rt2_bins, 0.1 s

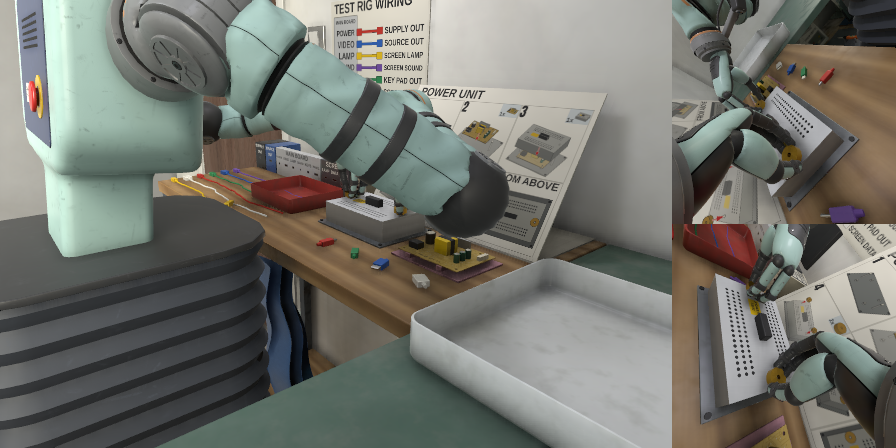R 478 -74 882, 0 -1 -100, 77 64 -1, 16, tips 12 26 104, 20 56 105, 4 54 105. L 478 76 880, 0 2 -100, 8 100 2, 17, tips 13 -23 104, 20 -52 105, 5 -53 105. Base. Camera -141 -713 1144, 56 76 -32, 80 -60 -1

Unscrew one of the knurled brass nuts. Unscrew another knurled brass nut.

0 128 127 128 128 128 171 248 128 128 128 128 128 128 128 128 128 128 128 128 129 128 173 250 128 128 128 128 128 128 128 128 128 128 128 128
